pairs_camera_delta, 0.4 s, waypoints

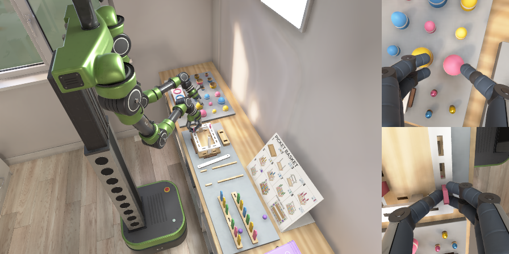R 17 16 1663, -4 75 66, -96 16 -23, 2, tips 0 -11 145, 12 9 147, -12 8 147. L 69 -185 1808, 44 38 81, 41 72 -56, 43, tips 0 31 145, 12 -30 146, -12 -29 146. Base. Camera 2070, -7 -70 -71

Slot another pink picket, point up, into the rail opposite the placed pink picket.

R: position x=-1 y=-22 z=-26 rotation rx=+0.6 ry=+0.8 rz=-0.8 grip=+11 thumb thumb_x=+0 thumb_y=-7 thumb_z=+0 index index_x=+0 index_y=+7 index_z=+0 middle middle_x=+0 middle_y=+8 middle_z=+0 | L: position x=+0 y=+0 z=+0 rotation rx=+0.0 ry=+0.0 rz=+0.0 grip=+1 thumb thumb_x=+0 thumb_y=+0 thumb_z=+0 index index_x=+0 index_y=+0 index_z=+0 middle middle_x=+0 middle_y=+0 middle_z=+0 | base forward=+0 left=+0 turn_left=+0.0
